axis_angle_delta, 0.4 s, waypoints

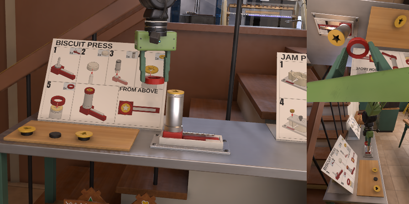R 942 -6 184, 3 0 -100, -99 17 -3, 57. Base. Camera 501 -1031 373, 39 90 -22, 92 -38 5

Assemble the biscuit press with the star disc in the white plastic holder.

position: 4.9 -4.0 1.1; rotation: -0.02 0.07 1.00 20.7; gripper: 4.6
base: 0.0 0.0 0.0
